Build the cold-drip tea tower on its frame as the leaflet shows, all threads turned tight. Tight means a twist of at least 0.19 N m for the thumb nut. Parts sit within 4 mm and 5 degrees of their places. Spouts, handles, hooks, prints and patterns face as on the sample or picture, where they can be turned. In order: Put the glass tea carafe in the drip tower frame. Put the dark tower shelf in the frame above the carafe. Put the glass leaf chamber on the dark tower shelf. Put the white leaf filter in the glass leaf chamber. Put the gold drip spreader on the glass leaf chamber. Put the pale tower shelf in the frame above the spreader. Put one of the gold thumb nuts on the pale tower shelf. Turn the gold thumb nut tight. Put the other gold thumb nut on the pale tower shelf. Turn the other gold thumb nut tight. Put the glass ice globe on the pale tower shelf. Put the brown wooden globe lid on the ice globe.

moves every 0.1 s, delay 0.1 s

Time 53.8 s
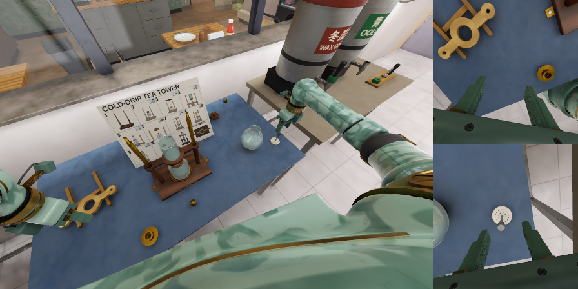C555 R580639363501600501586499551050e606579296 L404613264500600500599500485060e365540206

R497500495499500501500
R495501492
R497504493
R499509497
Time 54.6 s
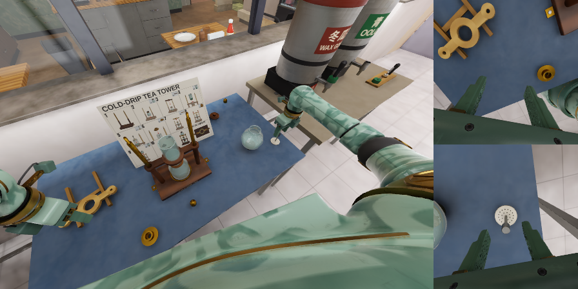C555 R579646361500600500586500551050e604581294 L404613264500600500599500485060e365540206

R500507500
hold
R500500500
R500500500500500500460
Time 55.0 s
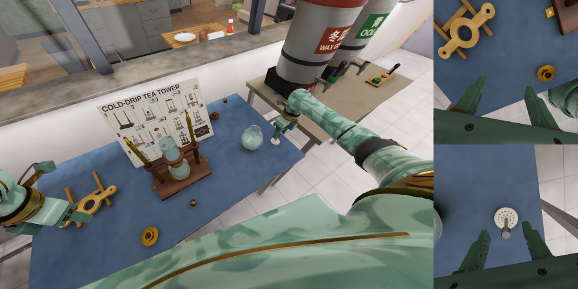C555 R579648361500600500586500551050e604582294 L404613264500600500599500485060e365540206

R500500500500500501460
R500500500500500501460
R501499500500500500482
hold
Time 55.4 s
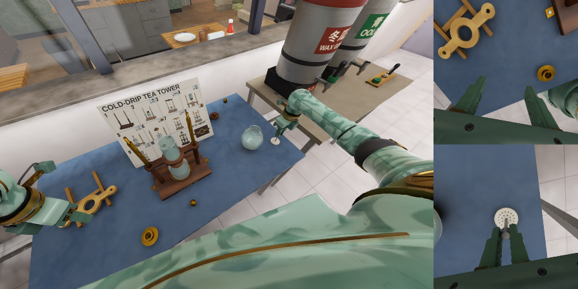C555 R579648361499600500586501551013e604582294 L404613264500600500599500485060e365540206

hold
hold
hold
hold
R500493499
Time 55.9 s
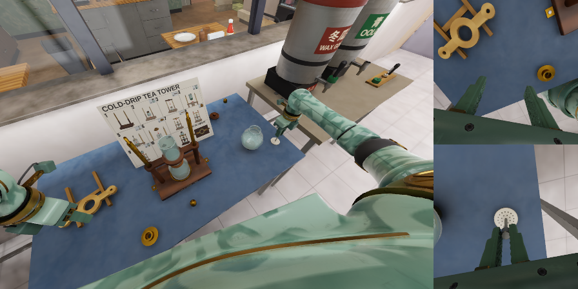C555 R579648361499600500586501551013e604582294 L404613264500600500599500485060e365540206

R499484498
R498476494
R495470488
R489466478
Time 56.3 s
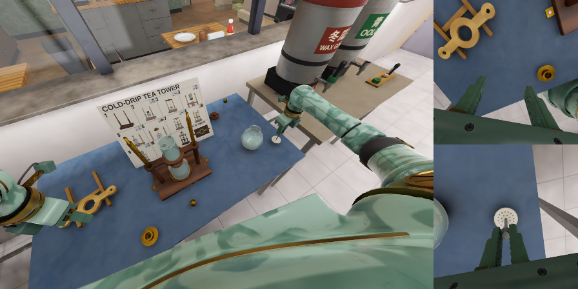C555 R578641359500600500586500551013e608578293 L404613264500600500599500485060e365540206

R482463470
R477464466
R475465466499500500500
R472466466e508485500
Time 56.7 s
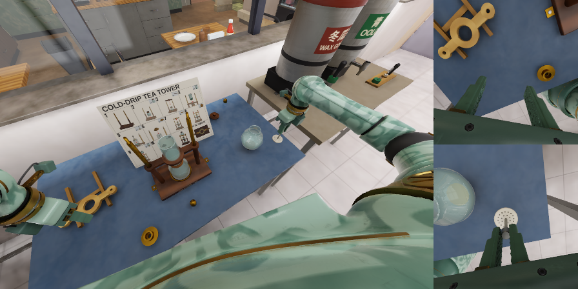C555 R572627349500600501586500551013e615571291 L404613264500600500599500485060e365540206

R470467467
R468468469
R466469470
R464470471499500500500
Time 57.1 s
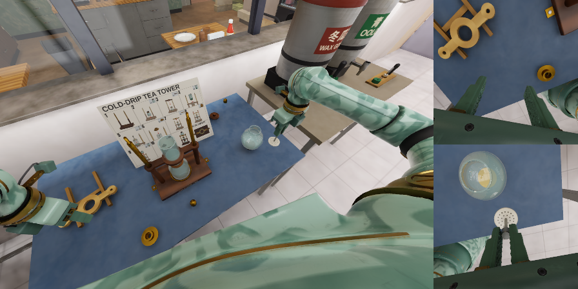C555 R559613336500600500586500551013e617565293 L404613264500600500599500485060e365540206

R462470473
R460471475
R458472476
R456473478e464490534
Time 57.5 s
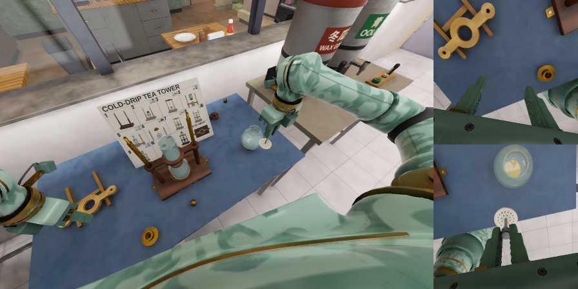C555 R543601325500600500586500551013e610562302 L404613264499600500599500485060e365540206

R455473480500500500500
R453475483
R452476485
R451478488
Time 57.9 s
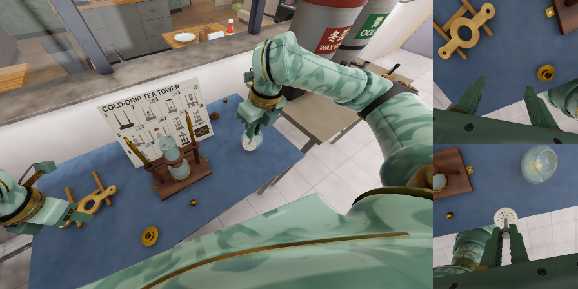C555 R522589316500600500586500551013e588553320 L404613264499600500599501485060e365540206

R450480490
R448483493
R447485495
R446487498e445490506
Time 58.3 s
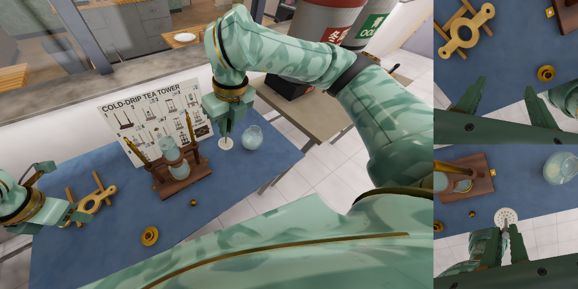C555 R501581313501600500586500551013e566544327 L404613264499600500599501485060e365540206

R445490501e446495502
R445495504e446499497
R445499506e448502493
R448504506e451507490
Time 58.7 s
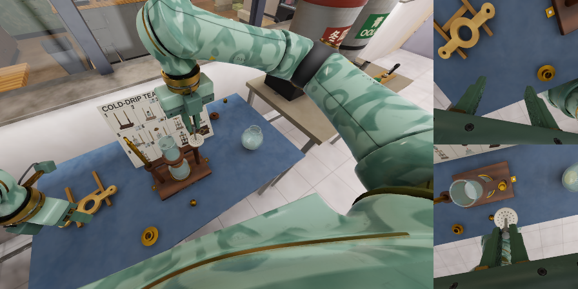C555 R481578313501600499586500551013e549542327 L404613264499600500599500485060e365540206

R453508506e456510488
R464508505e467510489
R476507504e477509491
R489505502
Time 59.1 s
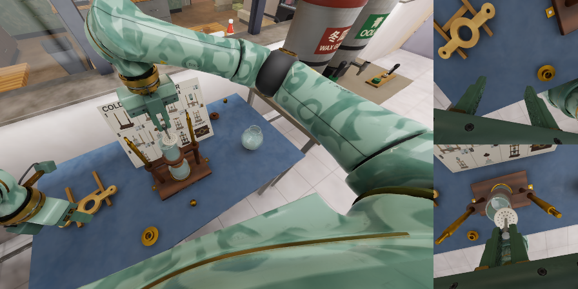C555 R462581315501600499586500551013e531545323 L404613264500600500599500485060e365540206

hold
hold
R500499500
R500500500
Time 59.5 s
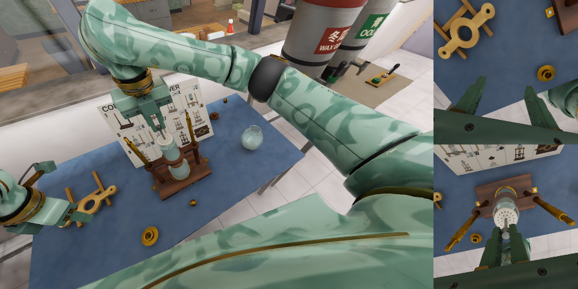C555 R459582316500600500586500551013e528547322 L404613264500600500599500485060e365540206

R500504500500500499500
R500509501499500499500
R500512501
R500514500
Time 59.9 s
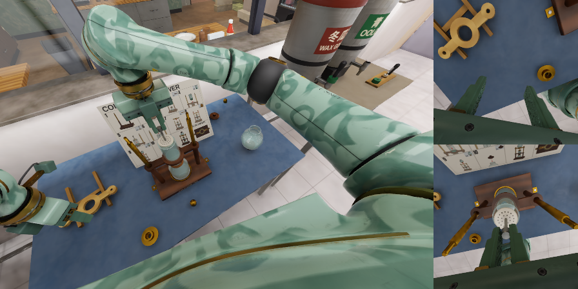C555 R459585316501600499586500551013e528549321 L404613264500600500599500485060e365540206

R500518500
R500522500
R500524500e501524495
R501525500
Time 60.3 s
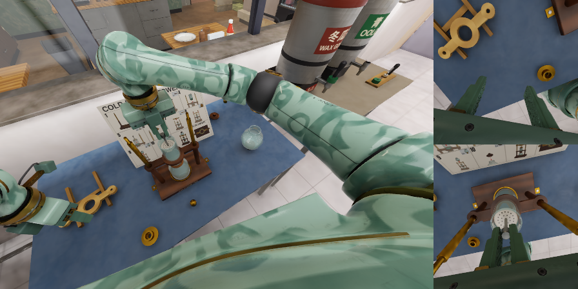C555 R458593316501600499586500551013e528554321 L404613264500600500599500485060e365540206

R501524500
R500520500
R500515500
R500510500
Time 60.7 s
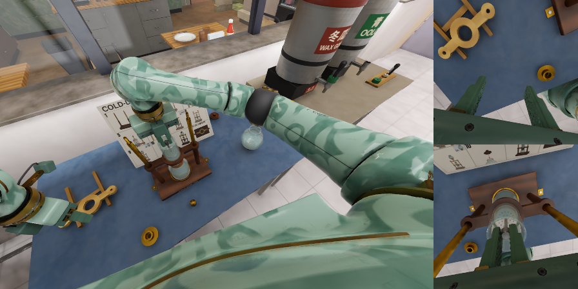C555 R459603316501600499586500551013e529564318 L404613264500600500599500485060e365540206

R501505500
hold
hold
hold
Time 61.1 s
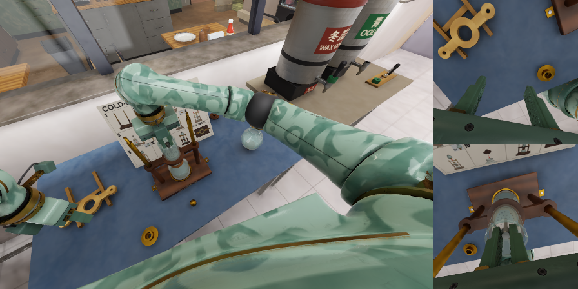C555 R459604316500600499586500551013e529565318 L404613264500600500599500485060e365540206

R500500500500500500510 L503503502500503500500
R500500500500500500505 L505506504501507500500
L508510506502511500500
R500498499 L509511506503514500500
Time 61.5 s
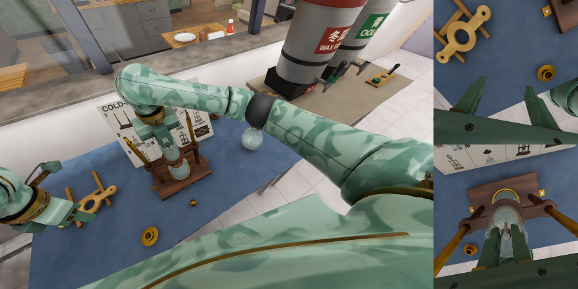C555 R459604316500600499586500551018e529565317 L406616266500600501597501476060e365541209

R500492499 L510512505503517499500
R501485499 L510512505503518499500
R501480499e498486504 L510512504503518498500
R502478499e499484504 L510511503503517498500
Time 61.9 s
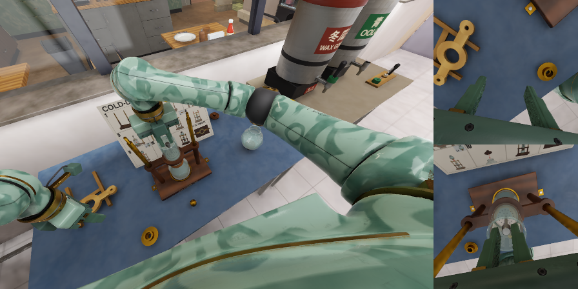C555 R459600316500600499586500551018e529562318 L410620268502600505590501455060e365543212

R507478497e504483507 L510510502503517498500
R514479495501501500500e512482510 L510510501503518498500
R525480494501503500500e522483512 L510510501503518498500
R534481493502504501500 L510509500503518498500
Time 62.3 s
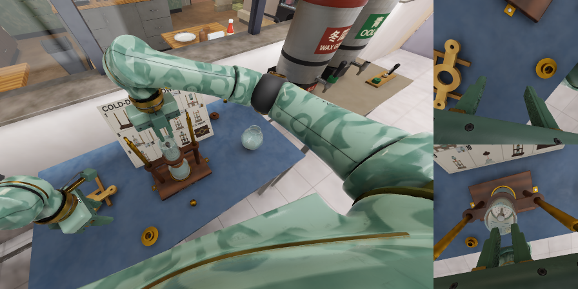C555 R464590315500600500587500550018e534553323 L415626269507599508573500431060e365545214

R544485497502505501500 L510509499502518498500
R551489503502505501500e550490511 L509509499502518498500
R552495514502506501500e553498506 L509509499502517497500
R550501522502506501500e552504501 L509509498502517497500
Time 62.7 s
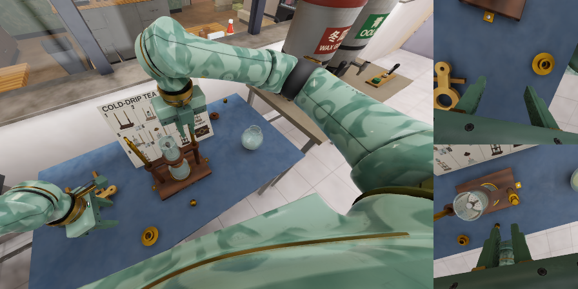C555 R481585315498600504590500544018e548549326 L418629269512599509555501416060e365547215

R545507530503506501500e548510497 L509509498501518497500
R540512537503507501500e542517493 L509509497501518497500
R534516542503507500500 L509509496501518497500
R530517544504507500500 L509509495501518497500
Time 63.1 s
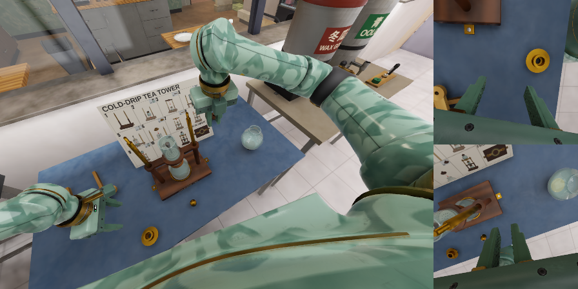C555 R499589329496600508594501535018e568554325 L422634268518598507531501405060e365549216

R526518545504506501500 L509509495501518497500
R524519546504506501537 L509509494500517496500
R522520547504506501500e507524490 L509508494500517496500
R522520547504506501500e503523491 L510508493500518497500e501502510
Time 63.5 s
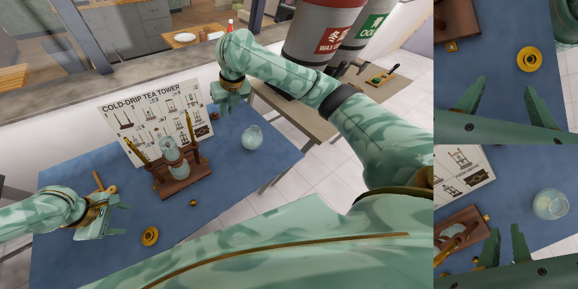C555 R511598350496599514597500526018e578565320 L426638265525597501503500400060e366551219

R522519545503505500500e501519492 L510509492500518497500
R522517541503504500500 L510509492499518497500
R519512530503503500500 L510509490499518497500
R515508518502502500500 L510509489499518497500
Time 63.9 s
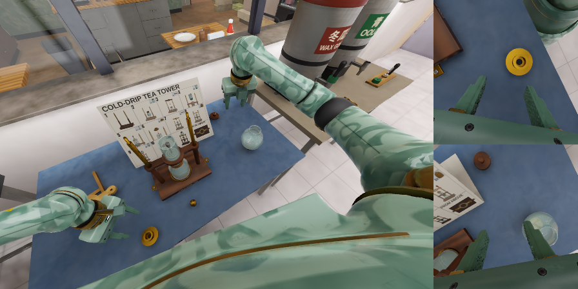C555 R519605366497599516598500520055e578570318 L430641262528596494479500402060e367552223

R508503509 L511509489499517497500
L511508489499515497500
L508506491499511498500
L506505493499508499500
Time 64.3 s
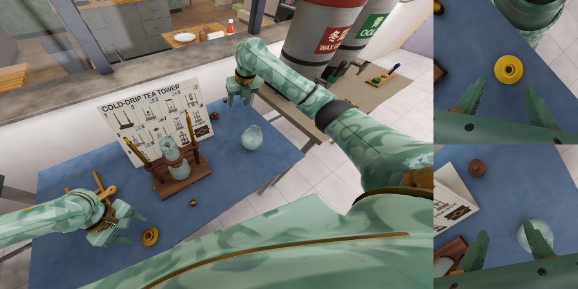C555 R522606369497598518598499519055e579571317 L434645257530594485455500410060e368556227

hold
hold
hold
L504505498
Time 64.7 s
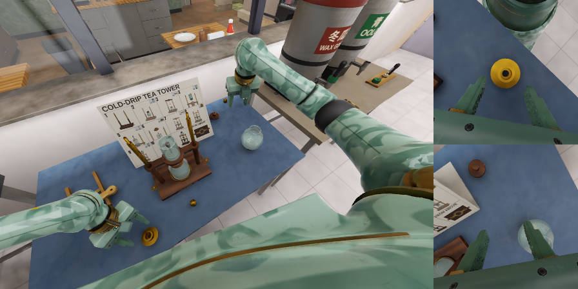C555 R522606369497598518598499519055e579571317 L435646257530594484452500412060e369556228

L508511497500500499500
L510518496
L509521495
L506518496
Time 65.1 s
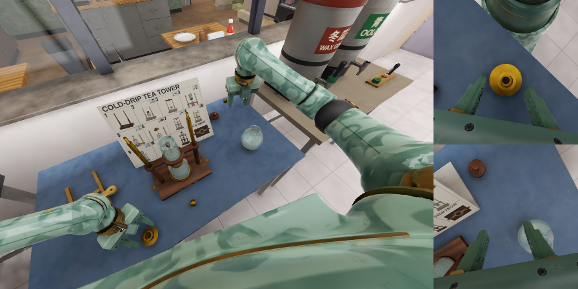C555 R522606369497598518598499519055e579571317 L438652255531594484452500412060e370559230

L504512498
L502506499
L501503499
hold
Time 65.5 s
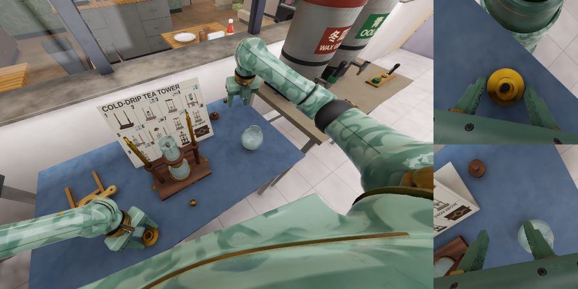C555 R522606369497598518598499519055e579571317 L440656254531594484452500412060e372563232

hold
L500499500500500500460
L500499500500500500460
L500500500500500500460
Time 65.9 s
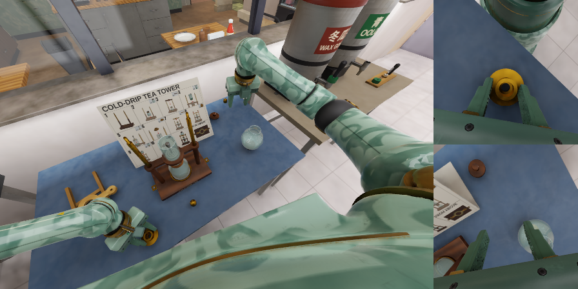C555 R522606369497598518598499519055e579571317 L440657254531594484452500412031e372564232

hold
L500500499
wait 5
L500500499
hold
hold
L501493499
L501484500500499500500
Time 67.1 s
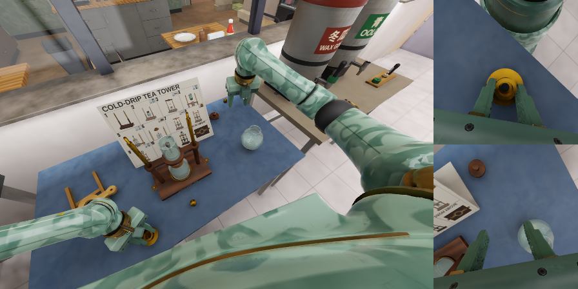C555 R522606369497598518598499519055e579571317 L440656254531594484452500412031e372563231

L501475505500495500500
L502470510500490500500
L504466515500485500500
L506465520500482500500
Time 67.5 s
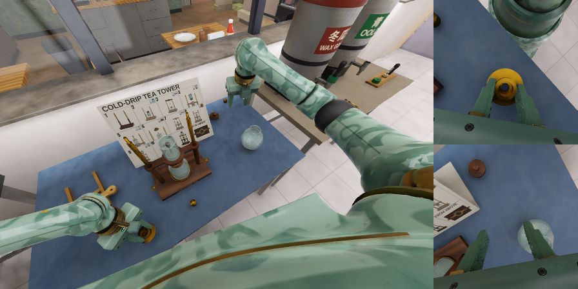C555 R522606369497598518598499519055e579571317 L441646257532594487462500408031e370559230

L506466522500481500500
L507469522500481500500
L507471521500481500500
L507472520501481500500
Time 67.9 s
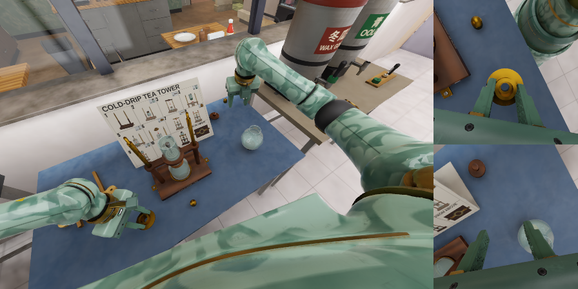C555 R522606369497598518598499519055e579571317 L443632266534594496489500401031e369553230

L507473519501481500500
L508474518500481500500e501487510
L509475518500481499500e502487512
L508475518500480500500
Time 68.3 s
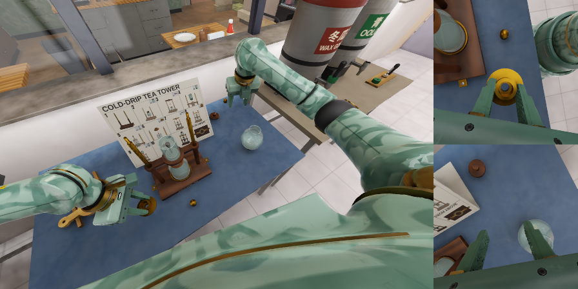C555 R522606369497598518598499519055e579571317 L446621274533594506517500401031e369549233

L508476517500480500500
L509476517501481500500
L510476517501481500500
L510475516500481500500
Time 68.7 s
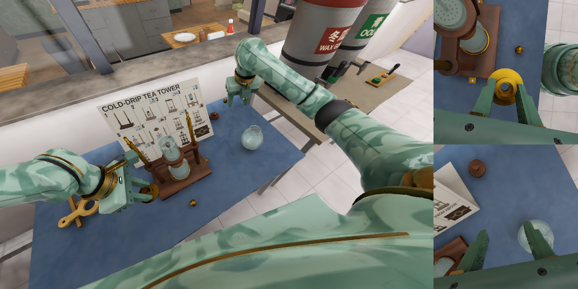C555 R522606369497598518598499519055e579571317 L450609283530594517547501412031e371542241

L510475516500481499500
L510476517500481499500
L511476518500480500500
L512476518500480500500
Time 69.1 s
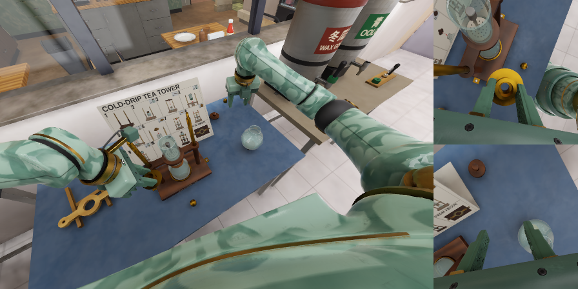C555 R522606369497598518598499519055e579571317 L454600289525594523567500426031e373537247

L513476519501481500500
L513477522501481500500
L512480526500481499500
L511484531500481499500
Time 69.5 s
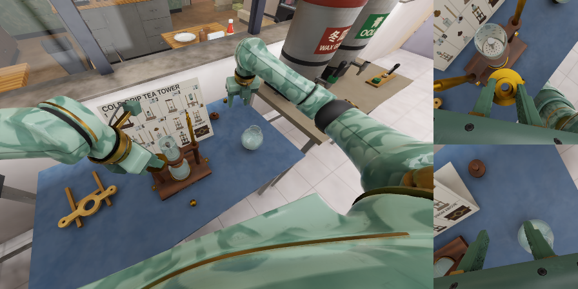C555 R522606369497598518598499519055e579571317 L459591298517594529585501448031e381528257

L506493535500482500500
L502501537500483500500
L498506531501487500500
L496507521501491500500
